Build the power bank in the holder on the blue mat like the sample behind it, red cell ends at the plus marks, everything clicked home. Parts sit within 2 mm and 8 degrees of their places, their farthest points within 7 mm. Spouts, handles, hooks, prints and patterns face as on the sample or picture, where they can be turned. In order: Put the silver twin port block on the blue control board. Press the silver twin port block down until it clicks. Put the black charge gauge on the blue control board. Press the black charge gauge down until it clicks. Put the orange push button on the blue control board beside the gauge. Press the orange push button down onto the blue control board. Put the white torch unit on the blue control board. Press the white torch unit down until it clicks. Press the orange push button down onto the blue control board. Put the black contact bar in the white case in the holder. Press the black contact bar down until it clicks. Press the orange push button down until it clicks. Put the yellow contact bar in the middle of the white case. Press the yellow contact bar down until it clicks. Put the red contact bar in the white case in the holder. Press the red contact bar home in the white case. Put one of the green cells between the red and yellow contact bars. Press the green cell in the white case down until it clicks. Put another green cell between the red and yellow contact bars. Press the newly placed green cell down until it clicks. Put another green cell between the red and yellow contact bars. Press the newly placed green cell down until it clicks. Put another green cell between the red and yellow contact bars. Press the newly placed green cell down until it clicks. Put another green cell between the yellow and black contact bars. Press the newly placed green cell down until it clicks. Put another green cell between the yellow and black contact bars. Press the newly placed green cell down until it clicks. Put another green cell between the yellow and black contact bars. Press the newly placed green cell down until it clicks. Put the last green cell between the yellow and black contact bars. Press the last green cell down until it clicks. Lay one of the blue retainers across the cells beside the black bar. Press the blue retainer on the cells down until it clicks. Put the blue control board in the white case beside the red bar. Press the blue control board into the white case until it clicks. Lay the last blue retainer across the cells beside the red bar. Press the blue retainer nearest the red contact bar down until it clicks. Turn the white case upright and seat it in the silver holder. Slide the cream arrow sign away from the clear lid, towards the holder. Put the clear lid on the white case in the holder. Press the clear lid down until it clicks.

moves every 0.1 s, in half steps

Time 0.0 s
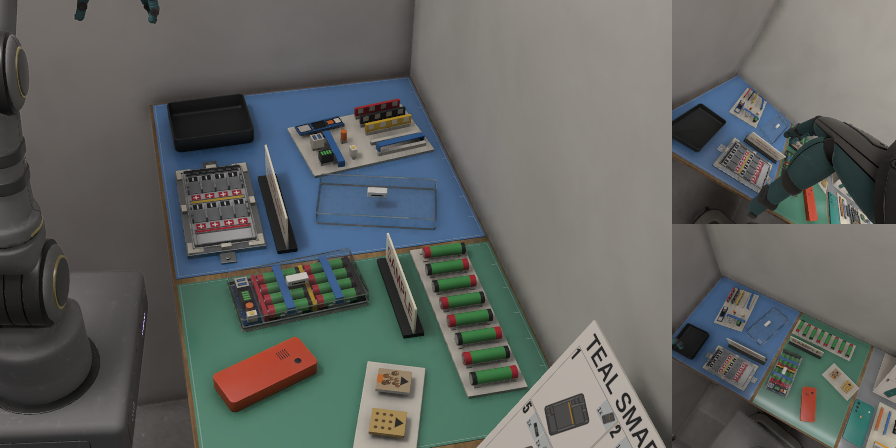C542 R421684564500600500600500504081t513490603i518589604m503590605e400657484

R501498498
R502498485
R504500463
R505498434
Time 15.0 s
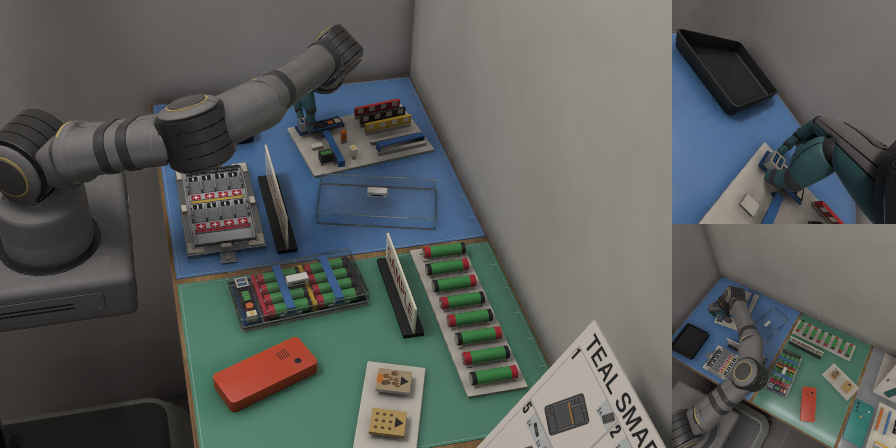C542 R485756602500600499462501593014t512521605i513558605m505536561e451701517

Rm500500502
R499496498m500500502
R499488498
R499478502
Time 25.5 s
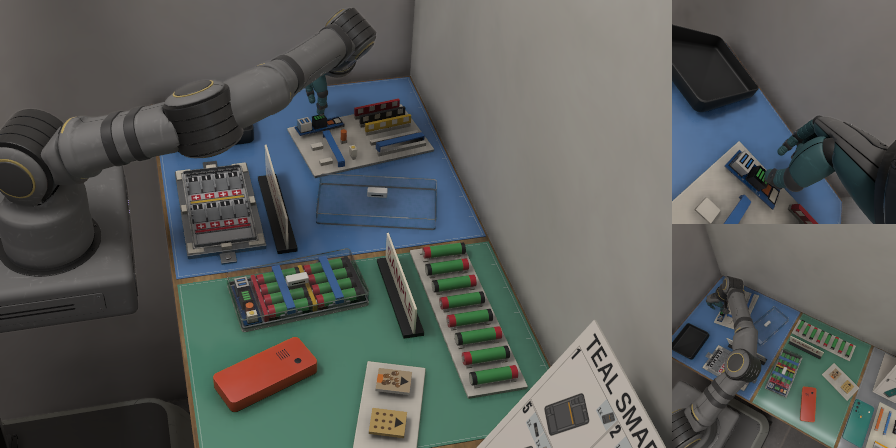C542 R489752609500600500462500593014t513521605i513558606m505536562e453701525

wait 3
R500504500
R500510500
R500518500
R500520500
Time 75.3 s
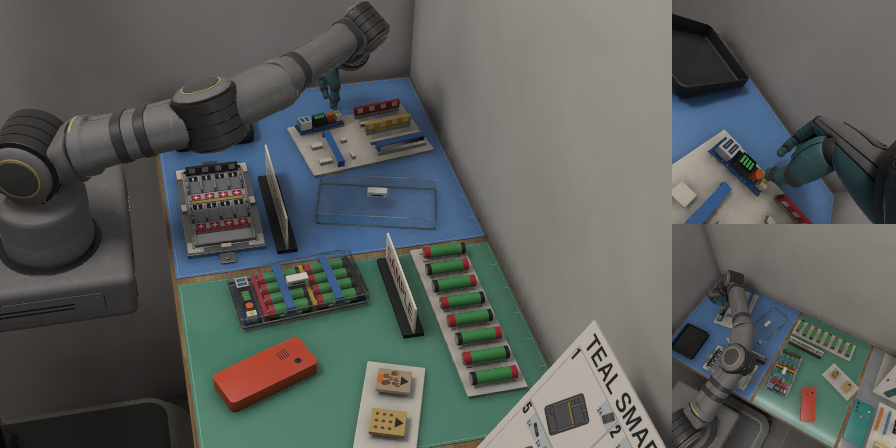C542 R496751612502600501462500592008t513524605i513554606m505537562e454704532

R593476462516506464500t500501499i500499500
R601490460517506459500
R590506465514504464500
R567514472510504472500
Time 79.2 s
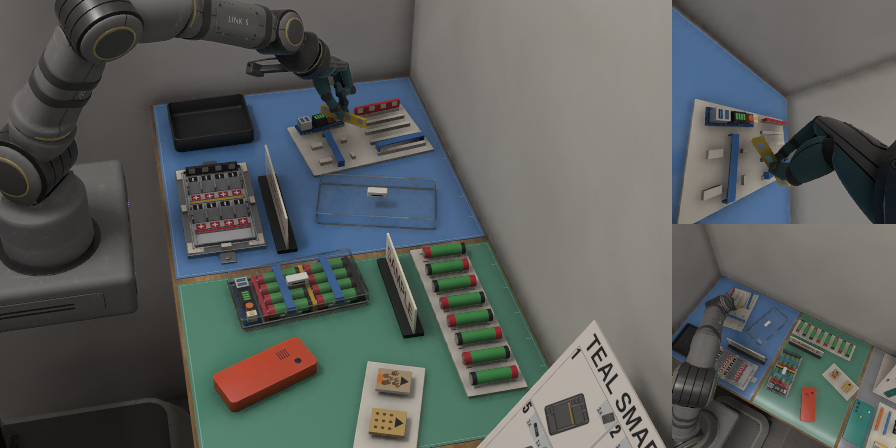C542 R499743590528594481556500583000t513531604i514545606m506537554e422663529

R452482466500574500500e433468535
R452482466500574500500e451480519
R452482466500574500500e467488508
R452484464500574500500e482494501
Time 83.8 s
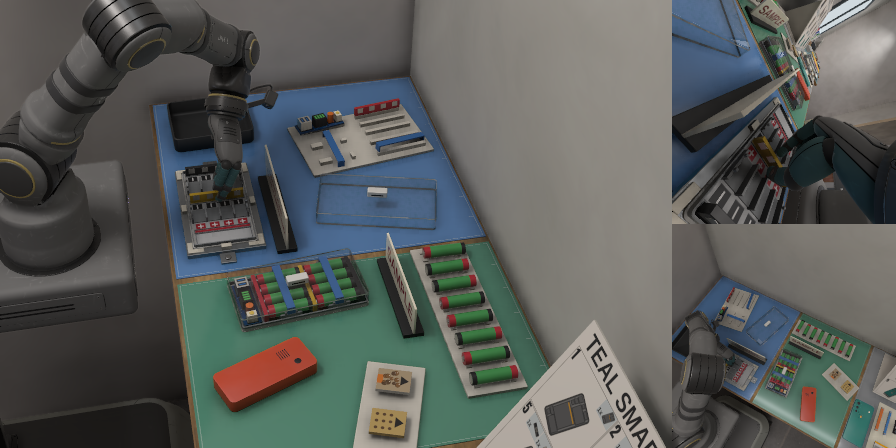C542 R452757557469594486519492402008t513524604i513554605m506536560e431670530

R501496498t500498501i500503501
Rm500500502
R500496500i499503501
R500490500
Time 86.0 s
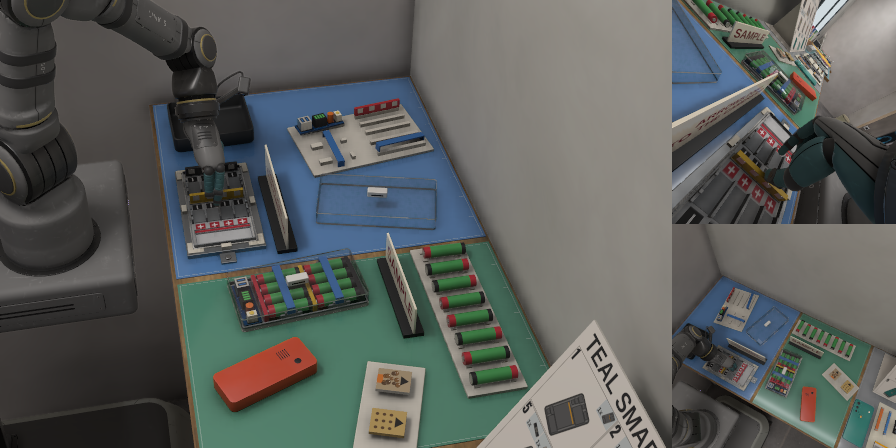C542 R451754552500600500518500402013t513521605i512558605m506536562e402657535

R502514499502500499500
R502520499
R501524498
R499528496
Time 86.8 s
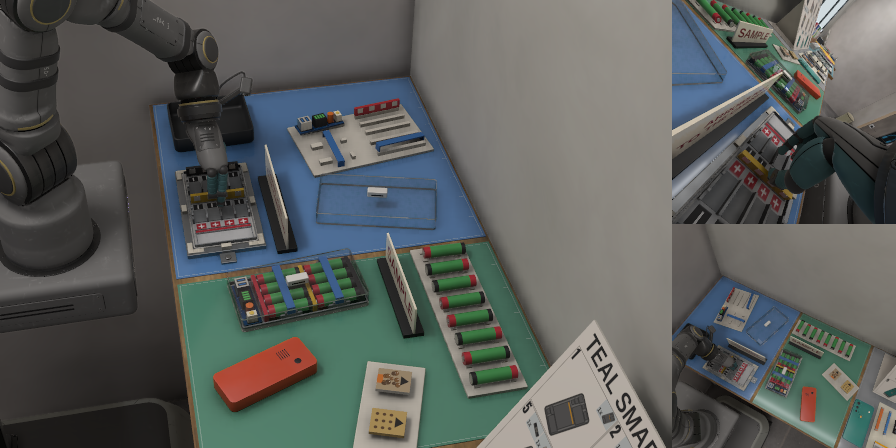C542 R452755553500600503519503402012t511523603i512558605m506536562e404657533

Rt505493502
Rt503495501
R501494498t500503500i500498500
R502474499499496502500t498502500i500496501e446490541
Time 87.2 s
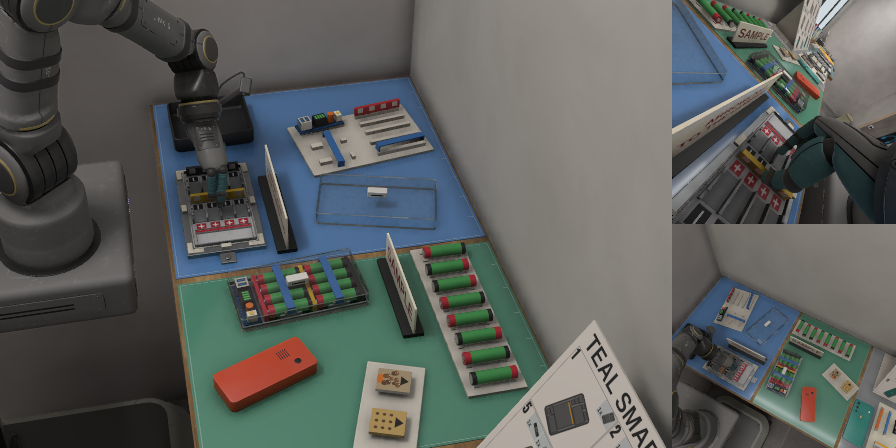C542 R452755553500600502519502402016t514519605i513558605m506536562e404657533

R507450504499490502500i500496500e392492580
R521440521499468502500t499503500i500499500
R539444539499446504500t500511498i501492498m500500499
R550454548498430507500t500503500i500498500m499500500
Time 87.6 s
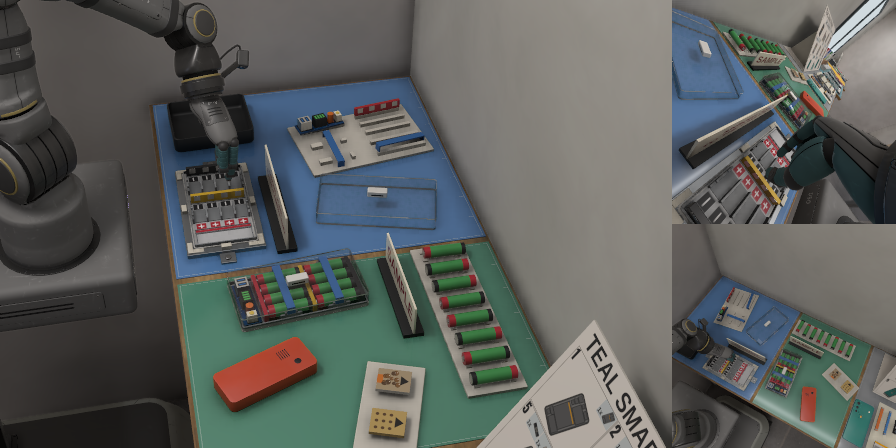C542 R456745557498600501541502409006t513525604i513552605m506536562e388657544

R554460549496426507500t500504499i500497499e496500495
R552466549493424506500t501512496i502489496m500500498e505498488
R550472550493424506500t500501500i500499500m500501500e514498485
R551482552493424506500t500505499i500496499m500500499
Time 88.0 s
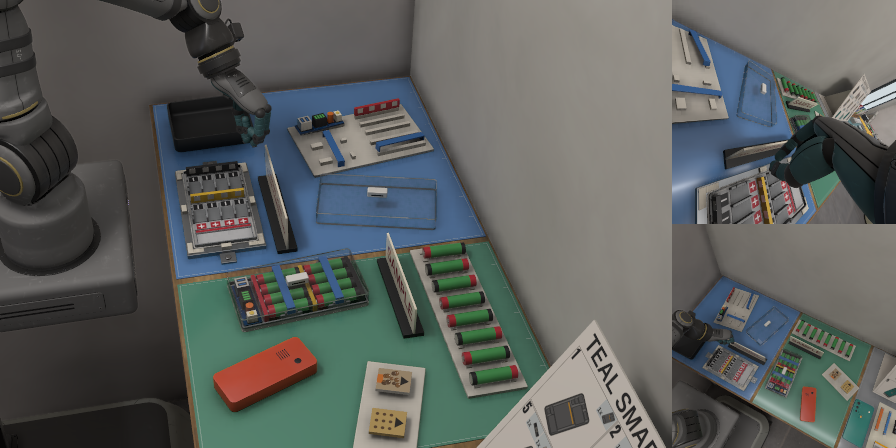C542 R466739566494600495578502438000t513530603i514547603m505537561e388656543

R551492552493424504500t499494502i499507503m500500501
R552500549493424504500i499506502
R550502550492424502500
R550506550494424502500
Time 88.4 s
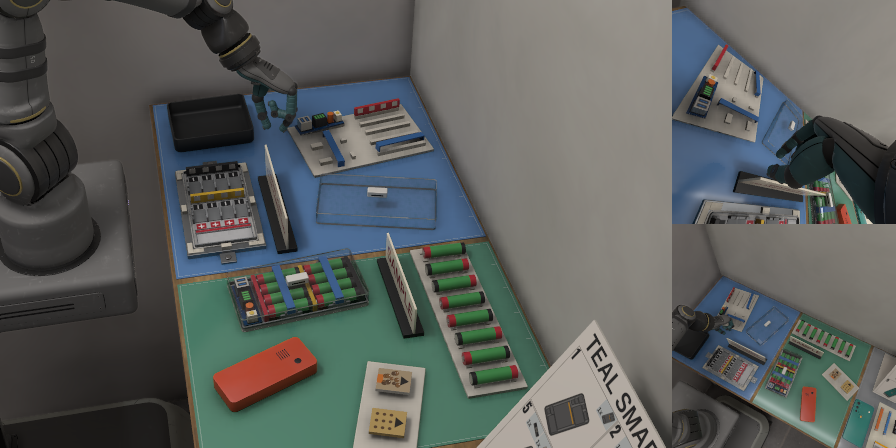C542 R475738576496599487598502482006t512526604i513552605m505537562e396656539

R550508550494424500500
R550510550494426500500
R550512550493426498500
R548512550495424497500
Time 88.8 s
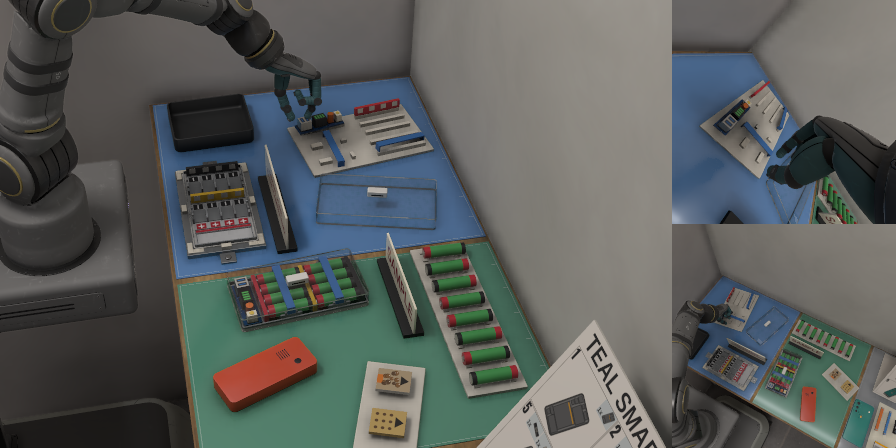C542 R484740585503598482596502529006t512526604i513553606m505537562e410658531

R548514548494424495500
R547512546494424495500
R549514546494426495500
R549512546496424495500
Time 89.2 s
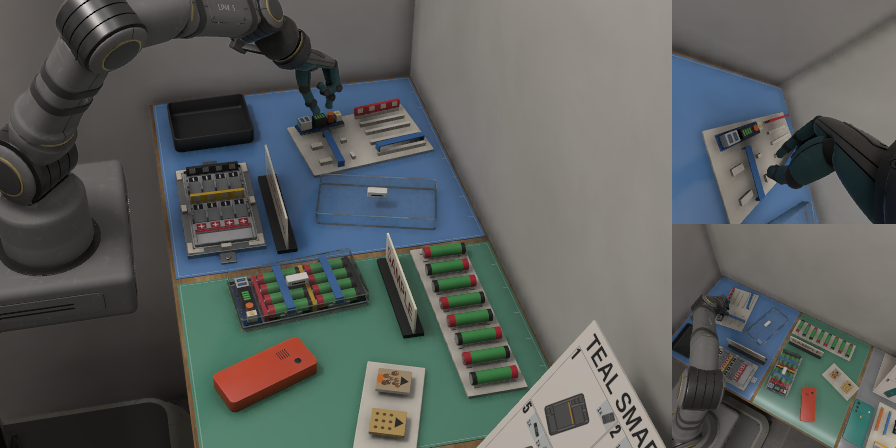C542 R493743594514597482571502570006t512526604i513553606m505537562e425666523

R550514548496424493500
R549512546498424492500
R549512546498424492500
R549512546500424492500
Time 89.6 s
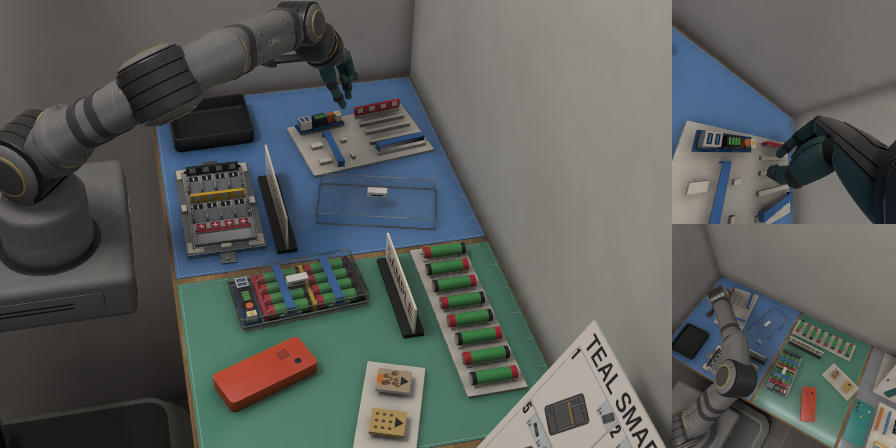C542 R501745602524597489536502593006t512526604i513553606m505537562e442682517

R549512546499424490500e566604518
R549514544499424490500
R549514544502426491500
R542522535502436493500e533572569
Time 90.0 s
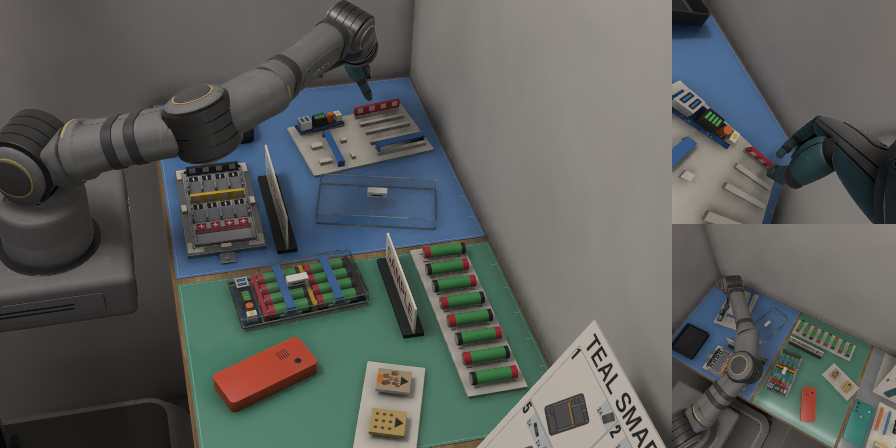C542 R512747612531595504484501599006t512526604i513553606m505537562e453701523

R533526528503448495500e519546571
R520522517501468496500e507520550
R509516508e501506523
Re499496504
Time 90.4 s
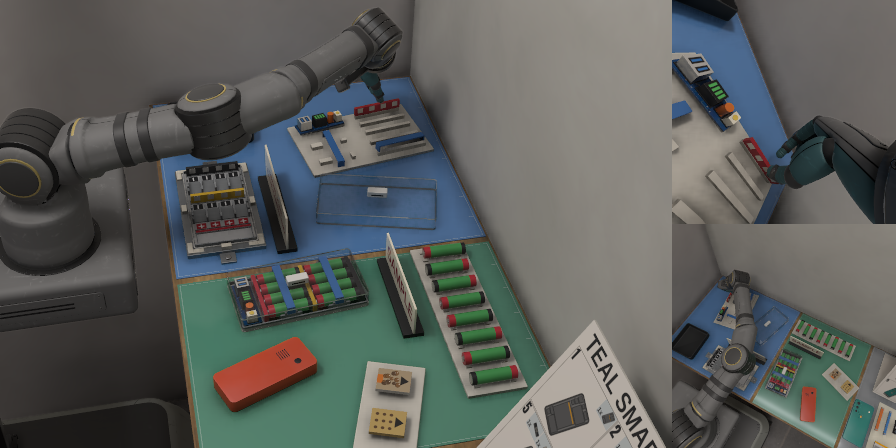C542 R515752616531594511465501594006t512526604i513553606m505537562e455708533

R501502498
R501500498
hold
hold
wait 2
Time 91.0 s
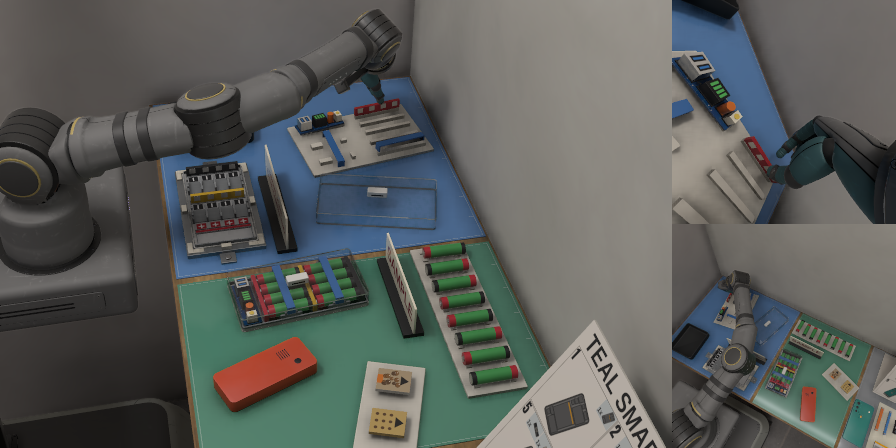C542 R515752615531594511466501594006t512526604i513553606m505537562e455707533

R500506500502500499500
R500512500504500499500
R500518500
R500518500t500503500i500497500
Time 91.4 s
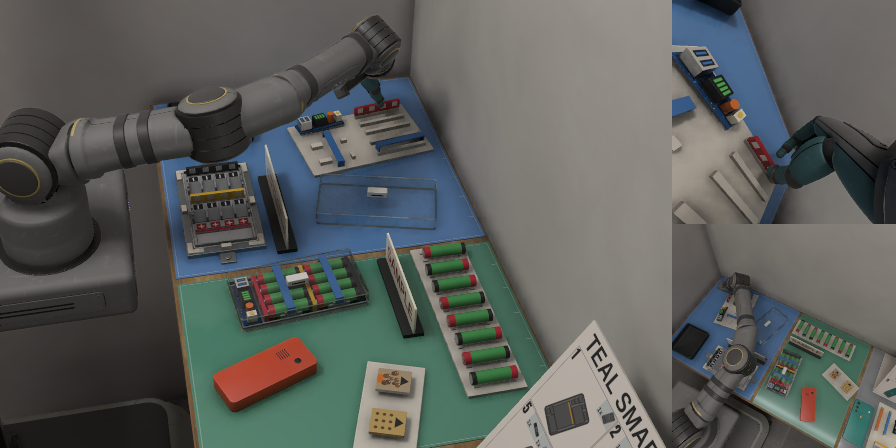C542 R515754616532594512466500594006t512526604i513553606m505537562e455708532

R501516498t500505500i500494500e501500502
R501512498t500505500i501494500e498496501
Rt500505500i501494500
Rt500505500i501494499
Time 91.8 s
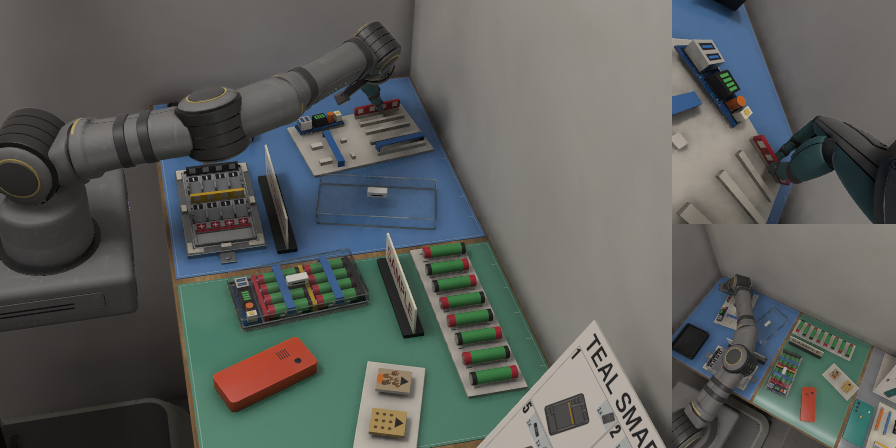C542 R515756616532594512466499594000t513530605i514547606m505537562e455708532

Rt500501500i500497499
Rt501504498i501494497m500500499
Rt501507497i501492497m500500497
hold
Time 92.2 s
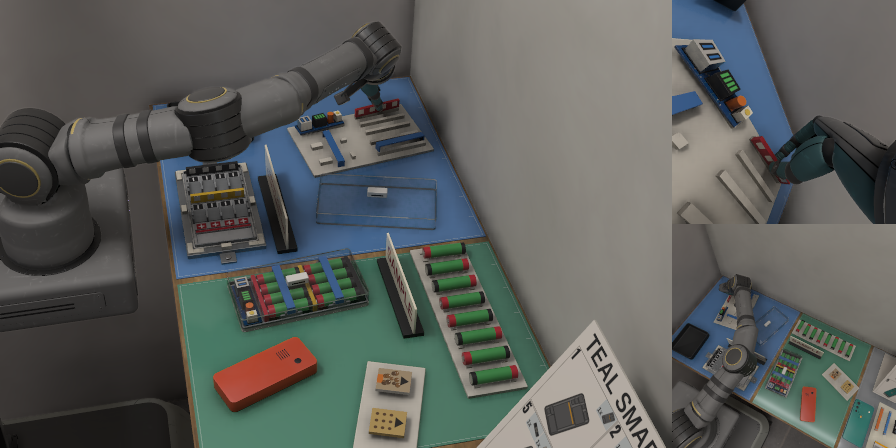C542 R515757616532594512466499594000t513531604i514545605m505537560e455708532

Rt501508498m500500497
R499494498t501507498m500500497
R498472499
R494448495500506500500
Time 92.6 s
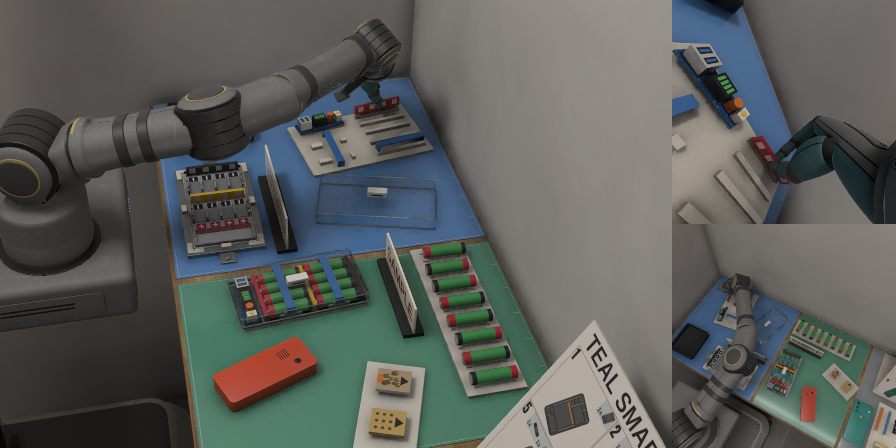C542 R515754615532594512466499594000t513531604i514546606m505537557e455707532

R484442480499526498500m500500497
R468454462499550498500
R455470449500566500500
R450480444502570501500
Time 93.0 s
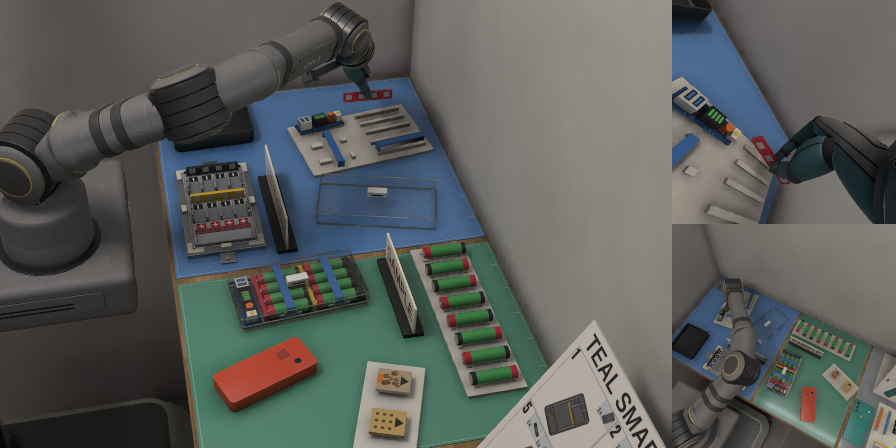C542 R509746608535594501497500600000t513531604i514546606m505537555e450693523

R450486446502572501500
R452488445501572502500
R452486445501572502500
R454484445501572502500e386408559
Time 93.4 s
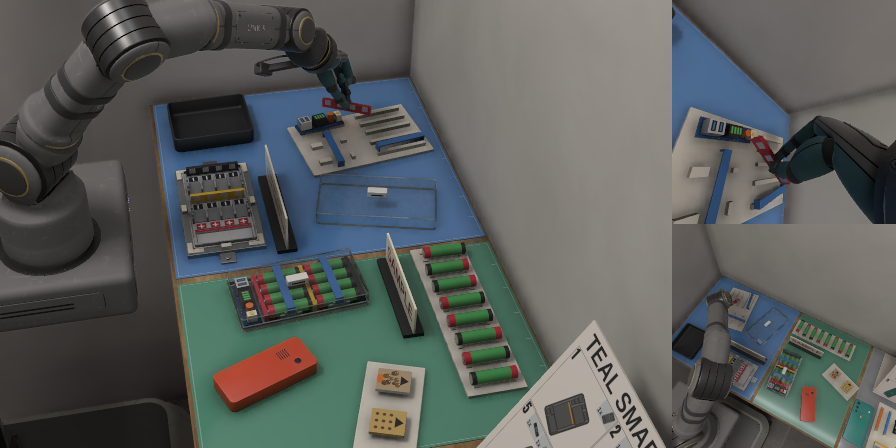C542 R501744598532594486541499591000t513531604i514545605m505537554e432670524

R454482445501574502500e396432552
R456480444501574502500e413454536
R458480444500574500500e430468523
R458482444500574500500e443478513
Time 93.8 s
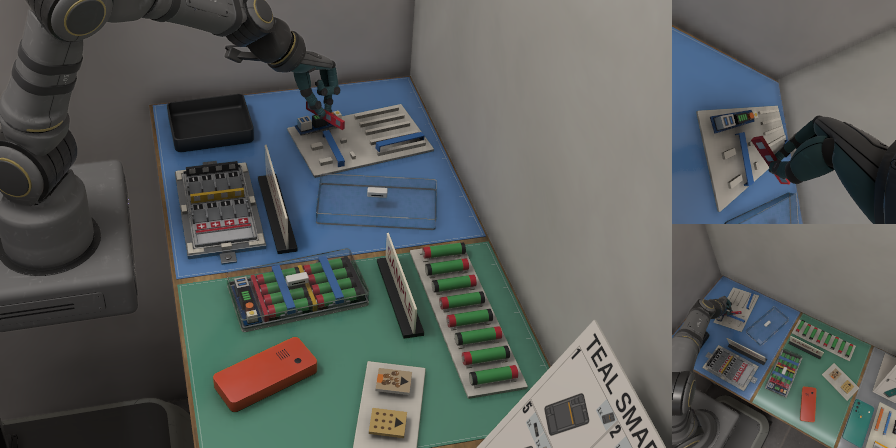C542 R492740587522594474577499563000t513531604i514545605m505537554e414660532

R458484444500574500500e456486507
R458484444500574500500e464490506
R458484444500574500500e470492505
R458484444501574502500
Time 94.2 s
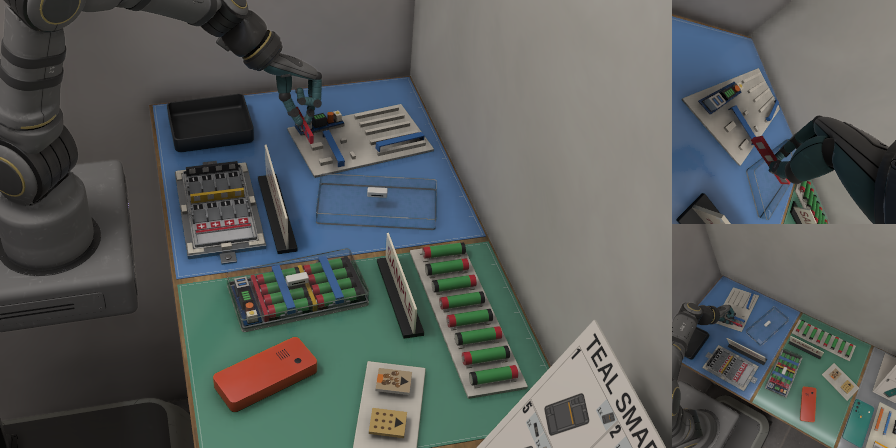C542 R484738576508594467598499522000t513531604i514545605m505537554e406657534

R458488444501574502500
R458490442501572502500
R456494442501572502500
R456498442501574502500
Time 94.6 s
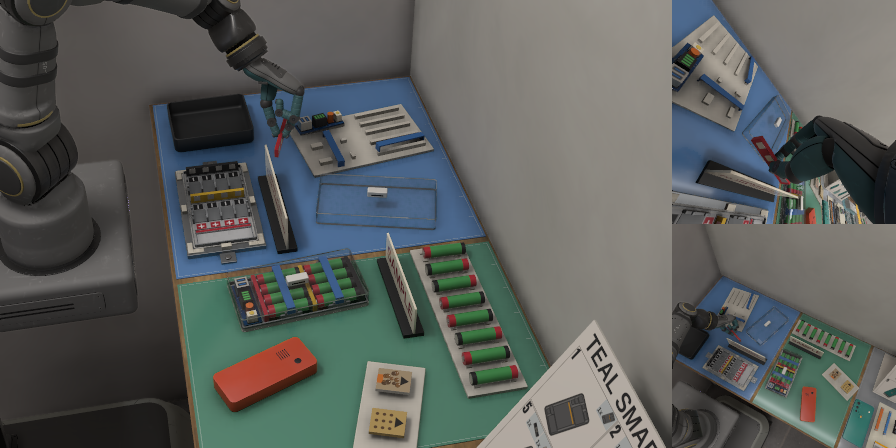C542 R475736566493594467597499476000t513531604i514545605m505537554e402656535

R458500442501574502500
R458500442501574502500
R457500440501572502500
R455504440501572502500
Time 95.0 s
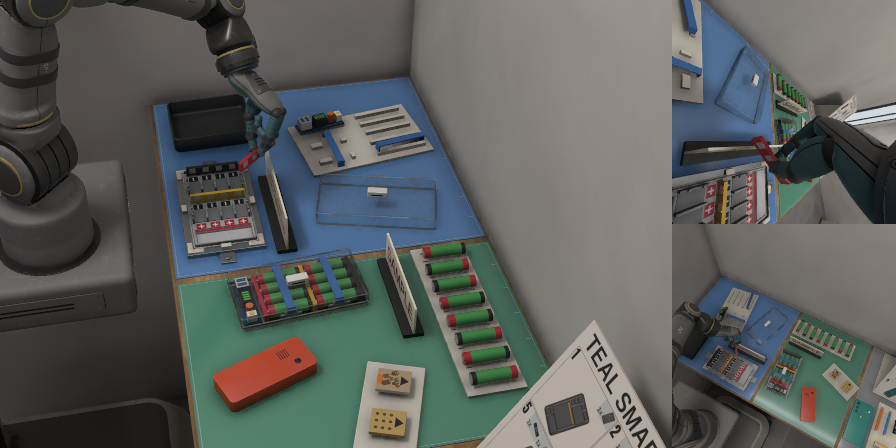C542 R467736555479594474576499435000t513531604i514545605m505537554e403657535

R456516438501572502500
R456532438501574502500
R457550440501572502500
R460562443501568502500
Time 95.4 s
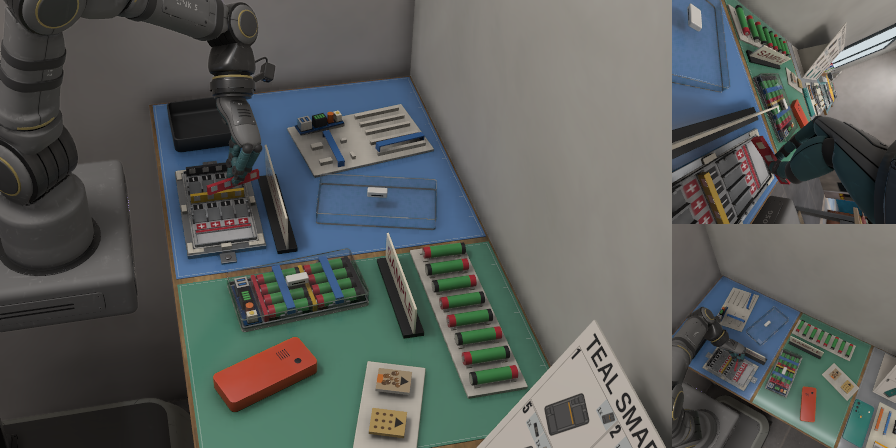C542 R458743545469594487539500408000t513531604i514545605m505537554e407657532

R468566457501550502500
R482562474500532500500
R492544488500514500500
R499526496
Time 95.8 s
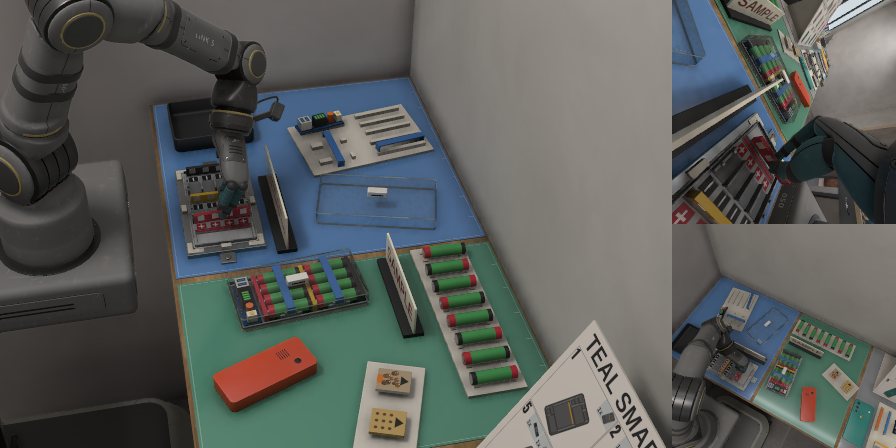C542 R455753540467594493520500402000t513531604i514545605m505537554e415660527

hold
R500504500e510506491
R502502499
hold
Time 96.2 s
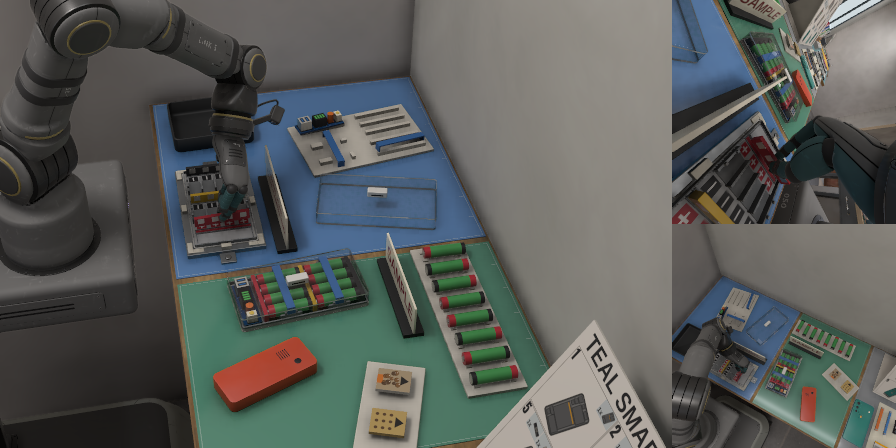C542 R455754540467594493520500402000t513531604i514545605m505537554e417661525

R502500499
hold
hold
R501506498496506501500
R503512497494510500500
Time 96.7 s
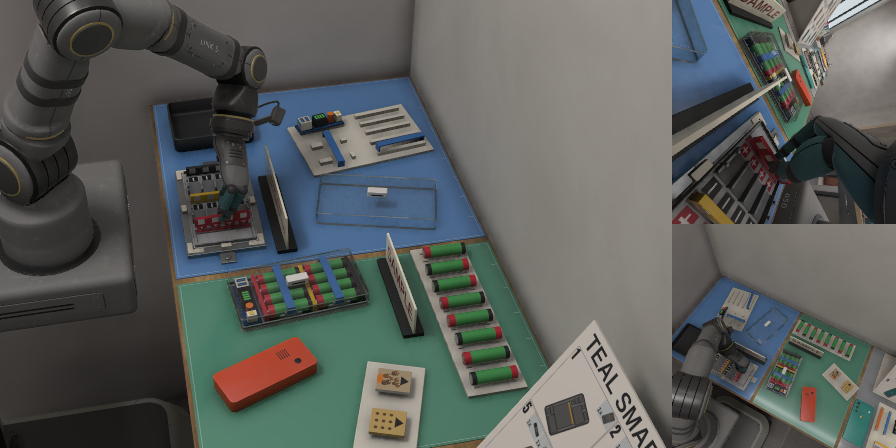C542 R455754540467594493518499402000t513531604i514545605m505537554e418662525

R503516497494508500500
R501512498
R501510498
R502508499t501505498i501495498
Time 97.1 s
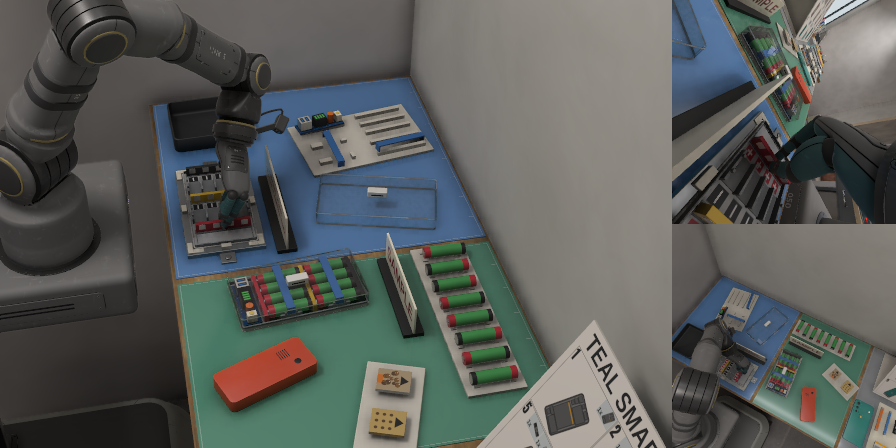C542 R455757540467594491516497401000t512532604i514545605m505537554e422664524

Rt500502500i500498500
Rt500499500i500501500
Rt501499500i500501500
Rt501498500i500502500
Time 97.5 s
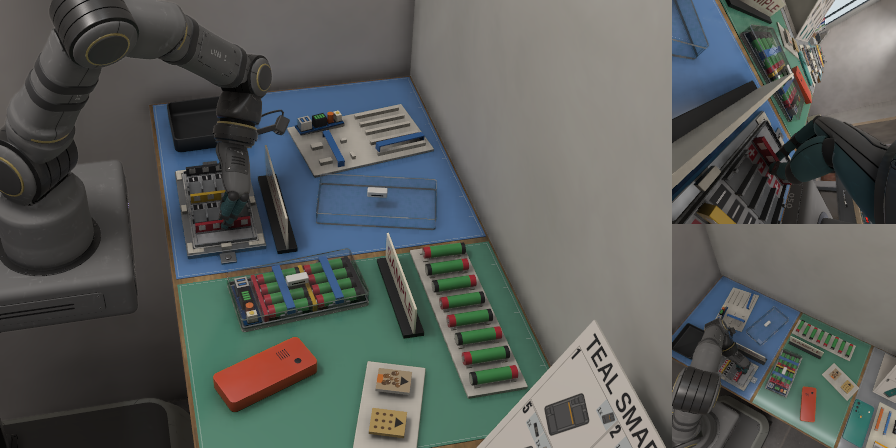C542 R455757540467594491516497401000t512530604i513547606m505537554e423664524

Rt501497500i500502500
Rt500494500i499506500m500500501
Rt500494500i499508500m500499503
Rt500496500m500500506
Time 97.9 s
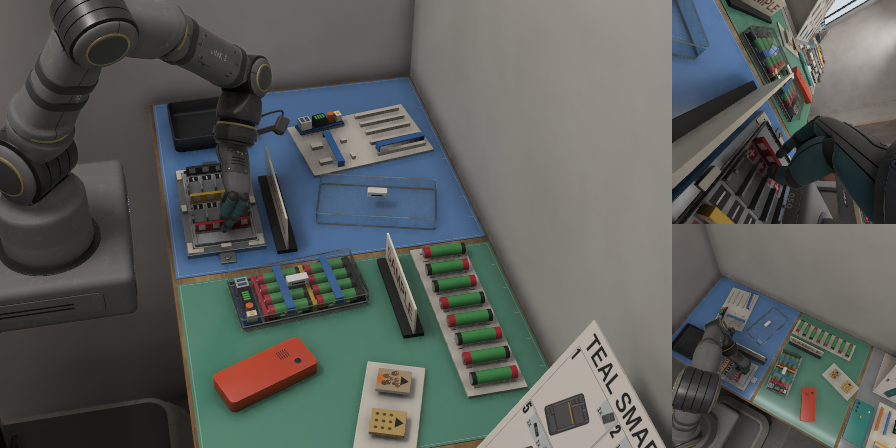C542 R455757540467594491516497401007t512525604i513553606m505536557e423664524

hold
Rt500498500m500500504
Rm500500502
Rm500500502
R500498500t500497500
R500496500t500497501
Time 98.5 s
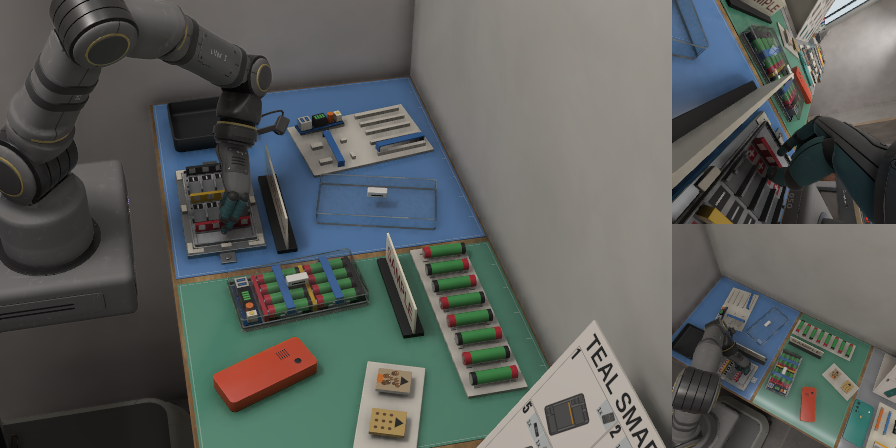C542 R455757540467594491516497401009t513524604i513556606m505536562e423664524

hold
R500496500
R500490500
R499482498499502498500t500496500i500501499
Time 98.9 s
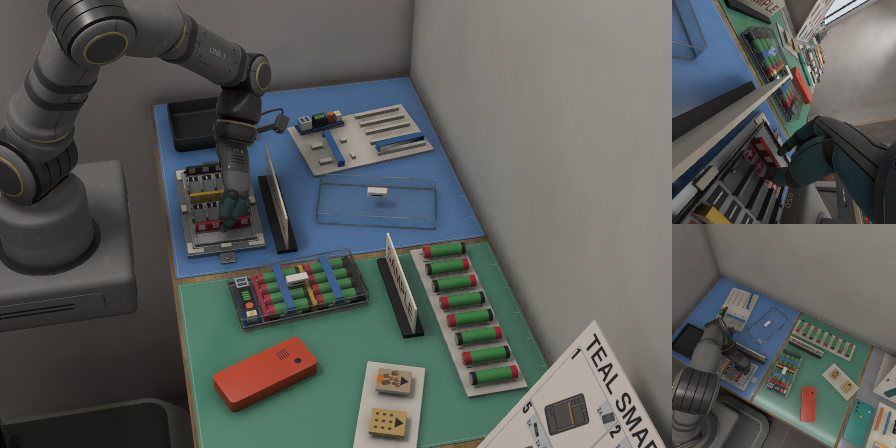C542 R455756540467594491516497401011t513523605i513556606m505536562e422664524

R500484492503500489500i500502499
R498488486507500475500t500499500
R497494482509500466500i500501500
R494494481510500464500t500501500
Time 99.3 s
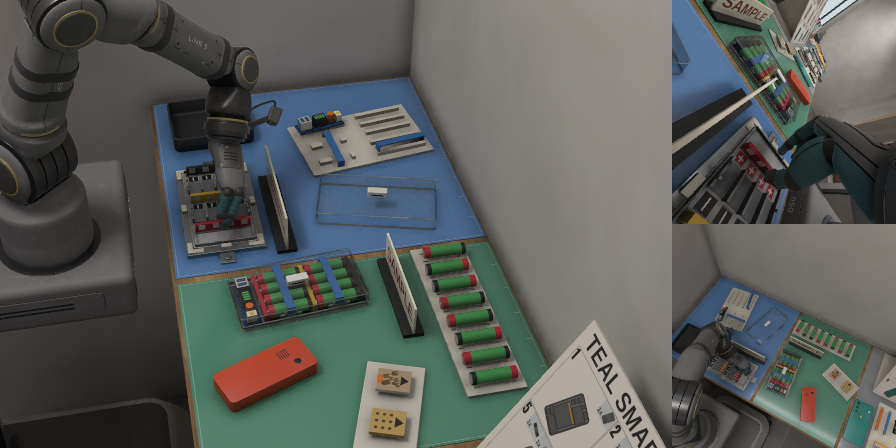C542 R455754538479598495515498401014t513520605i513558605m505536562e411659527

R494496481509500466500
R496496480507498469500
R498498486506500477500
hold
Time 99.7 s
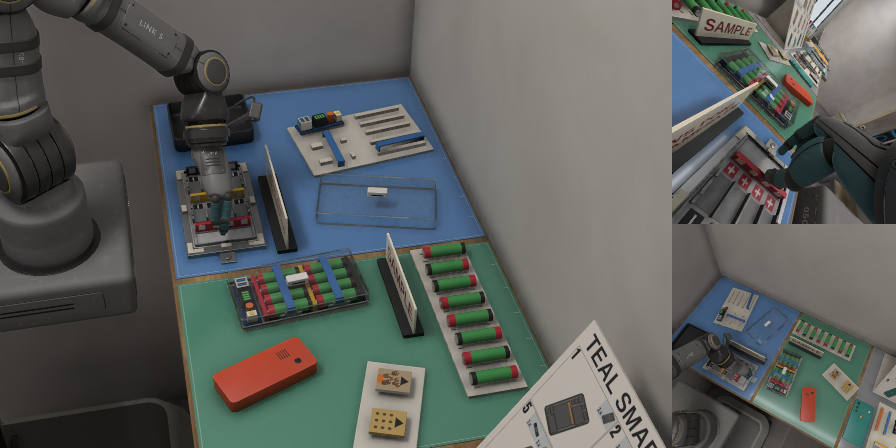C542 R455754535499600500516500401014t513521605i513558605m505536562e391656543

hold
R502500499500500500500
R502500499
hold
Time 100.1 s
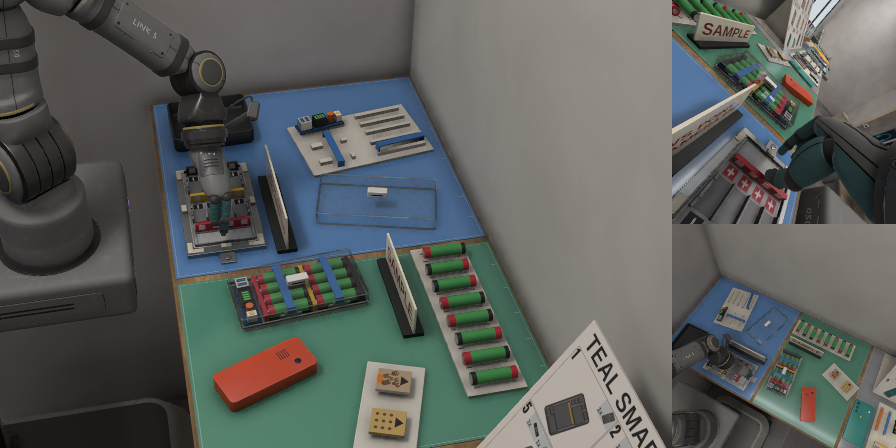C542 R455754535500600500515500401014t513521605i513558605m505536562e390657544

hold
R500500500
R499502502
R499506502
R500508500
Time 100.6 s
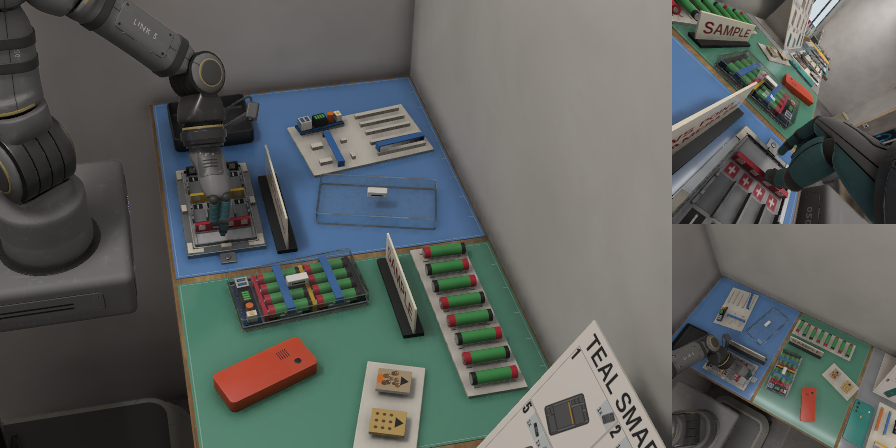C542 R454754535500600500515500401014t513521605i513558605m505536562e390656544

R501514498
R501520498
R502524499
R499526498
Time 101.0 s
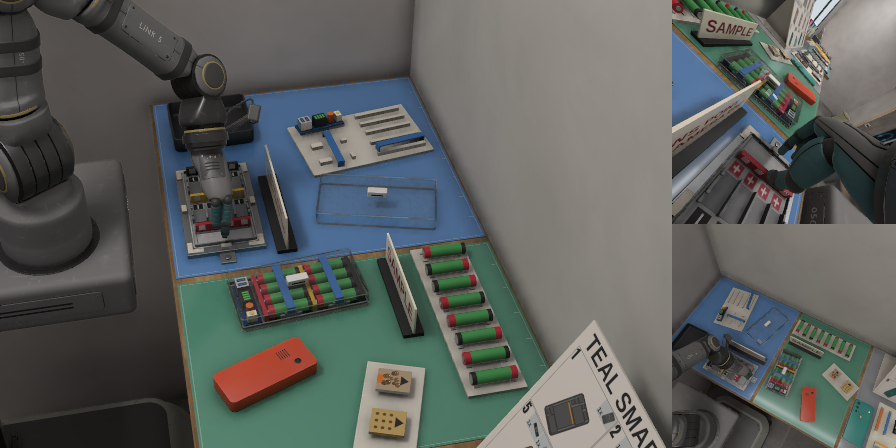C542 R455755536500600501515501401013t510522604i513558605m505536562e394656541

Rt503499501
R494522493t505498501
R504502499500500500500t507496502i500502500e498500501
Rt508495503e497500503
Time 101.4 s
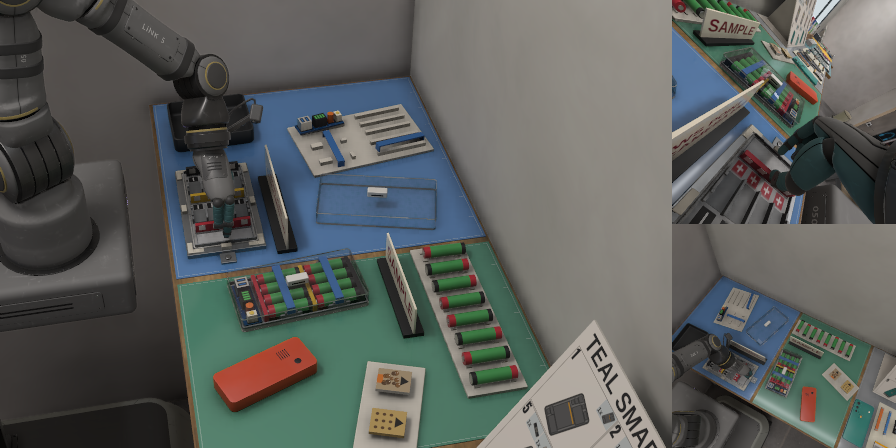C542 R456756536500600503515503401012t508522603i513558605m505536562e395656540

Rt509494503
Rt509494502
Rt510494502
Rt510493502
R502502499
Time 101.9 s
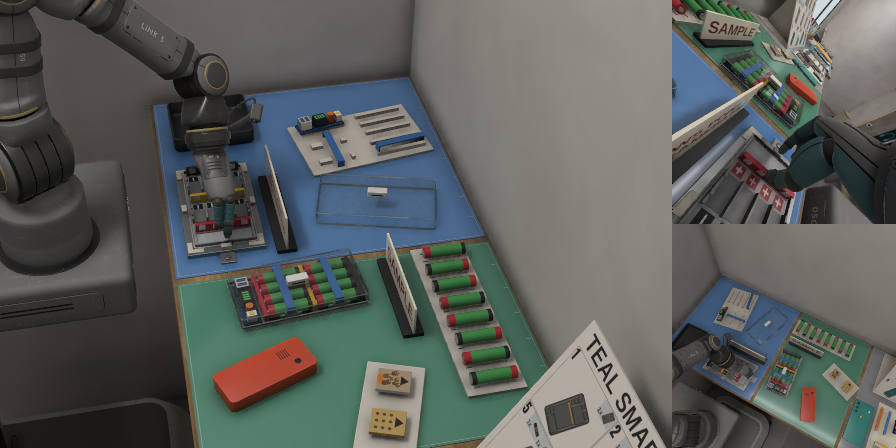C542 R456755536500600502516502401014t512521604i513559605m505536562e394656541

R500500500t509493501
R499500498t508493501
R499492496t503497500
R499474498t496502499
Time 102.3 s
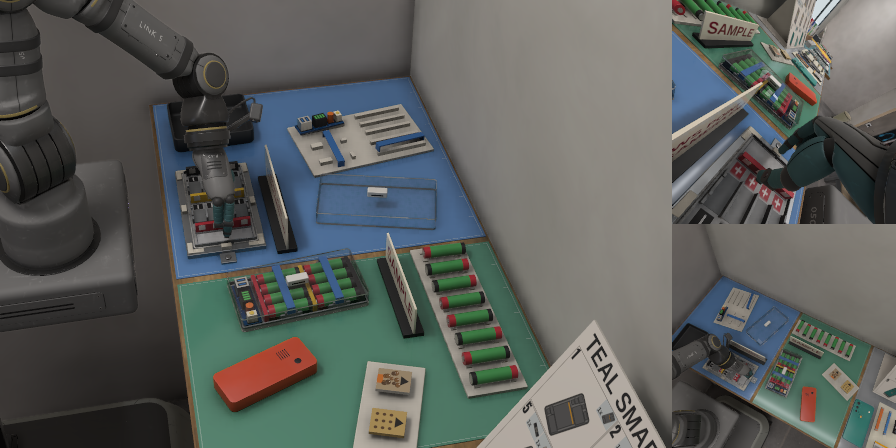C542 R456755536500600502515502401021t520514606i513559605m505536562e393656542

R502450499t493504499
R501424502t494504499
R500408500e428516532
R500414500e443514519
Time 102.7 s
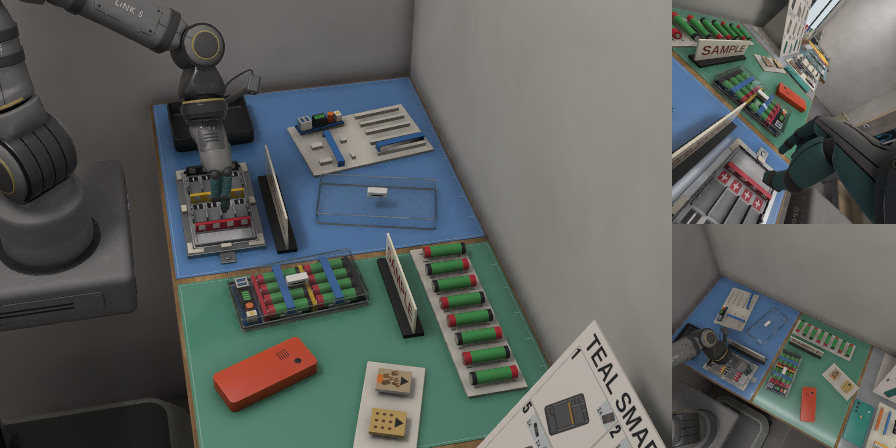C542 R456741536501600502516502401017t513518604i513559605m505536562e380659550

R502432499e463512515
R502462499e481510512
R502484499e492504509
hold
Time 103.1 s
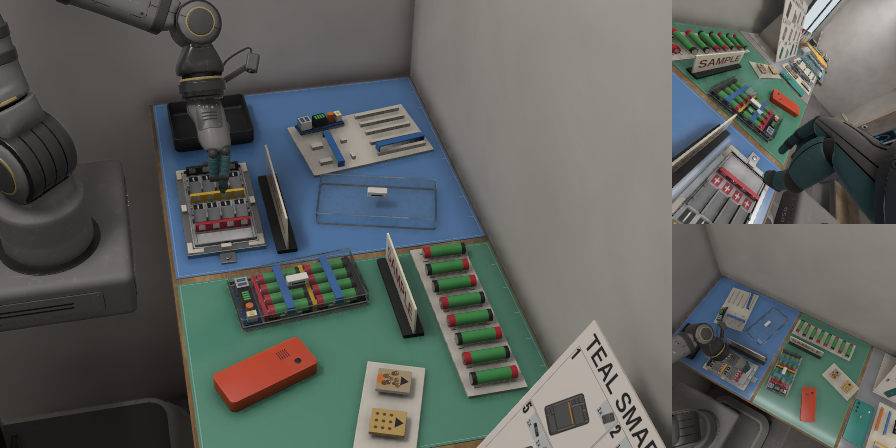C542 R456734536501600502516502401017t513518604i513559605m505536562e375660552

hold
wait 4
R504502499
hold
hold
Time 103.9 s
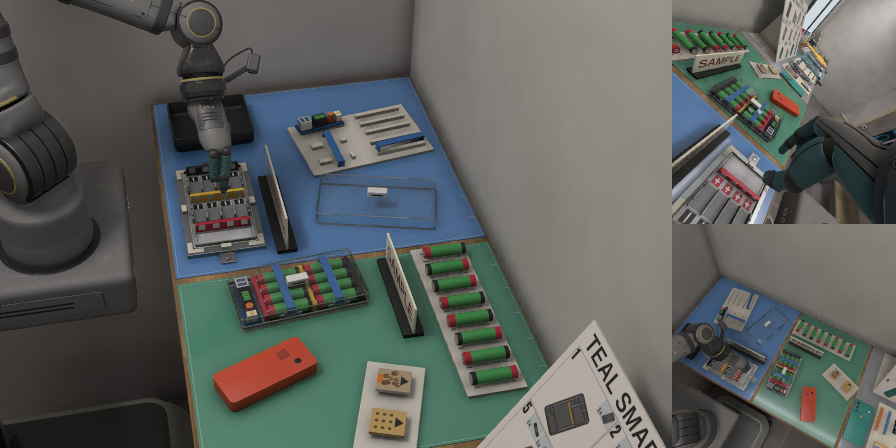C542 R456734536500600502515502401017t513518604i513559605m505536562e376660552

R501500498
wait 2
B500496500
B500486500
B501472500
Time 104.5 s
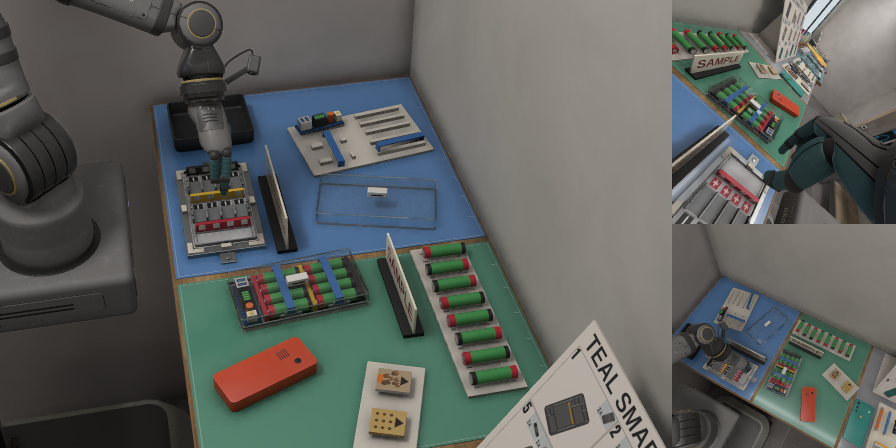C542 R456734535501600501516501401017t513518604i513559605m505536562e376660550

B501459500
B501448500
B501440500
B502436500
